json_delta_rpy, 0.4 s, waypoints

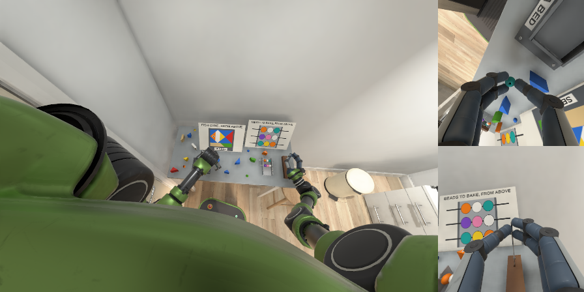R 561 -300 115, 97 25 2, 25 -97 -2, 0, tips 0 -7 145, 12 9 147, -12 9 147. L 367 127 73, -2 -30 -95, 71 66 -22, 8, tips 0 14 145, 12 -12 147, -12 -10 146. Base. Camera 91 19 957, 42 14 -90, 32 -95 0

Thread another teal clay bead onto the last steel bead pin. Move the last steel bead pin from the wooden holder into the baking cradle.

{"right": {"position": {"x": 1.1, "y": 23.7, "z": 30.4}, "rotation": {"roll": 7.8, "pitch": 7.8, "yaw": -0.5}, "thumb": {"thumb_x": 0.0, "thumb_y": 4.5, "thumb_z": -1.7}, "index": {"index_x": 0.0, "index_y": -3.8, "index_z": -1.3}, "middle": {"middle_x": 0.0, "middle_y": -3.7, "middle_z": -1.3}}, "left": {"position": {"x": 48.1, "y": -11.9, "z": 40.5}, "rotation": {"roll": -30.3, "pitch": 6.8, "yaw": 21.8}, "grip": 0.00, "thumb": {"thumb_x": 0.0, "thumb_y": -4.1, "thumb_z": -1.1}, "index": {"index_x": 0.0, "index_y": 3.9, "index_z": -1.3}, "middle": {"middle_x": 0.0, "middle_y": 3.0, "middle_z": -0.9}}}
